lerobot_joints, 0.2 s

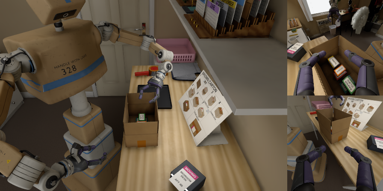R joints 55 49 -63 67 -67 44 104, 408 -225 215, 0 91 -43, 100 0 0, 50, tips 0 -33 146, 0 33 146. L joints 56 50 -63 87 -53 34 126, 407 149 255, 0 -91 -42, -100 0 0, 50, tips 0 34 146, 0 -33 147. Torso joints 619. Base. Camera 852 -515 872, -46 66 -60, 83 56 -2
{"right_j1.pos": 55.0, "right_j2.pos": 49.4, "right_j3.pos": -62.6, "right_j4.pos": 67.1, "right_j5.pos": -67.2, "right_j6.pos": 43.8, "right_j7.pos": 103.6, "right_grip.pos": 40, "right_thumb_x.pos": 0.0, "right_thumb_y.pos": -33.4, "right_thumb_z.pos": 145.9, "right_index_x.pos": 0.0, "right_index_y.pos": 33.1, "right_index_z.pos": 146.4, "left_j1.pos": 55.9, "left_j2.pos": 49.6, "left_j3.pos": -63.2, "left_j4.pos": 87.0, "left_j5.pos": -52.7, "left_j6.pos": 34.4, "left_j7.pos": 126.4, "left_grip.pos": 40, "left_thumb_x.pos": 0.0, "left_thumb_y.pos": 33.6, "left_thumb_z.pos": 145.9, "left_index_x.pos": 0.0, "left_index_y.pos": -32.8, "left_index_z.pos": 146.8, "t1.pos": 619.3, "forward.pos": 0.0, "left.pos": 0.0, "turn_left.pos": 0.0}

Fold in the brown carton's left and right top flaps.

{"right_j1.pos": 55.0, "right_j2.pos": 49.4, "right_j3.pos": -62.6, "right_j4.pos": 67.1, "right_j5.pos": -67.2, "right_j6.pos": 43.7, "right_j7.pos": 103.6, "right_grip.pos": 39, "right_thumb_x.pos": 0.0, "right_thumb_y.pos": -34.1, "right_thumb_z.pos": 145.7, "right_index_x.pos": 0.0, "right_index_y.pos": 32.6, "right_index_z.pos": 146.6, "left_j1.pos": 55.9, "left_j2.pos": 49.6, "left_j3.pos": -63.2, "left_j4.pos": 87.0, "left_j5.pos": -52.7, "left_j6.pos": 34.5, "left_j7.pos": 126.4, "left_grip.pos": 39, "left_thumb_x.pos": 0.0, "left_thumb_y.pos": 33.2, "left_thumb_z.pos": 145.9, "left_index_x.pos": 0.0, "left_index_y.pos": -32.5, "left_index_z.pos": 146.4, "t1.pos": 619.3, "forward.pos": 0.0, "left.pos": -3.5, "turn_left.pos": 2.0}
